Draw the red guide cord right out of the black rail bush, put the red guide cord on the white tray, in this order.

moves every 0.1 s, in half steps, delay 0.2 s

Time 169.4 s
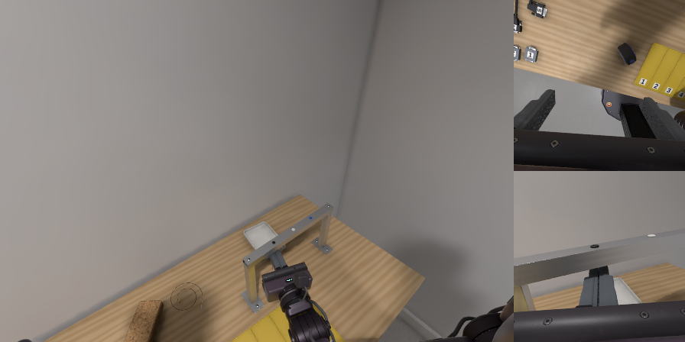C533 R504630355470496595596501530000e595613287 L445584257500600500568500573110e470495190

hold
hold
hold
hold
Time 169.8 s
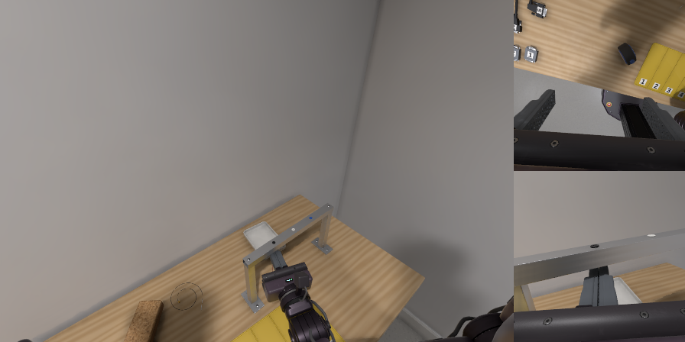C533 R504630355470496595596501530000e595613287 L445584257500600500568500573110e470495190

hold
hold
hold
hold
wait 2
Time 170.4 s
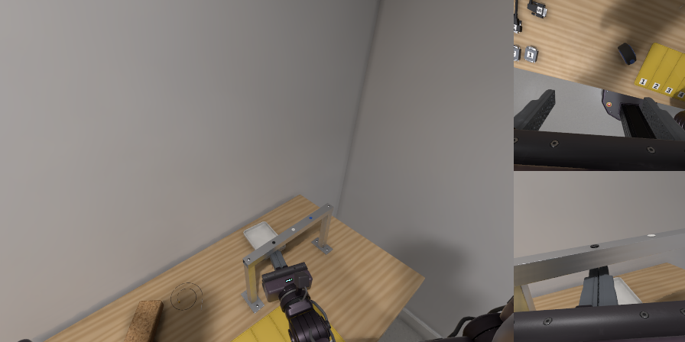C533 R504630355470496595596501530000e595613287 L445584257500600500568500573110e470495190

R504516501
hold
hold
hold
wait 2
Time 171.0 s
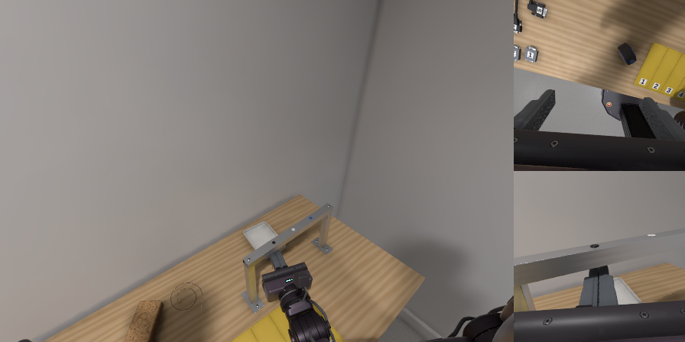C533 R504630355470496595596501530000e595613287 L445584257500600500568500573110e470495190

R504518501
hold
hold
hold
